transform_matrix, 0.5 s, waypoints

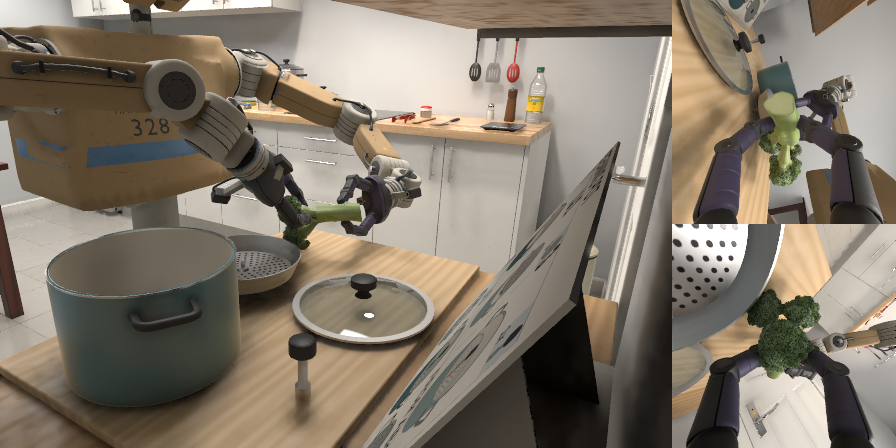R 422 -26 105, 4 76 -65, -61 53 59, 12, tips 0 -16 146, 0 12 146. L 469 35 94, 1 -100 3, -24 3 97, 21, tips 0 20 146, 0 -17 147. Base. Camera 870 -644 341, -50 80 -32, 85 53 2
right matrix: -0.792 -0.609 0.040 0.422 -0.372 0.534 0.759 -0.026 -0.484 0.586 -0.650 0.105; gripper: 0.012; thumb: 0.000 -0.016 0.146; index: 0.000 0.012 0.146
left matrix: 0.970 -0.245 0.006 0.469 0.013 0.028 -1.000 0.035 0.244 0.969 0.030 0.094; gripper: 0.021; thumb: 0.000 0.020 0.146; index: 0.000 -0.017 0.147
base: 0.000 0.000 0.000

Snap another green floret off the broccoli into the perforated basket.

right matrix: -0.794 -0.607 0.038 0.425 -0.374 0.536 0.757 -0.017 -0.479 0.587 -0.653 0.099; gripper: 0.000; thumb: 0.000 0.002 0.137; index: 0.000 -0.013 0.133
left matrix: 0.969 -0.247 0.024 0.476 0.028 0.012 -1.000 0.046 0.247 0.969 0.018 0.092; gripper: 0.006; thumb: 0.000 -0.012 0.128; index: 0.000 0.024 0.119
